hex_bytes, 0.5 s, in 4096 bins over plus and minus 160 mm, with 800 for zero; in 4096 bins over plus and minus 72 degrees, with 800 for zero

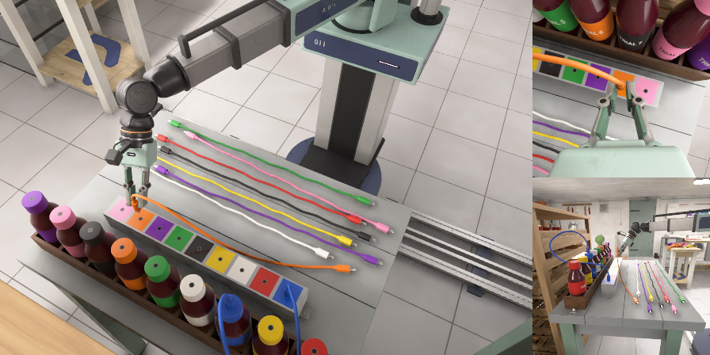R -292 749 505, -10 81 -57, -98 0 17, 15. Base. Camera 1666, -1 80 60, 100 1 0

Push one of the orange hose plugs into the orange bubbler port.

7FD80281F800800800FFF800800800
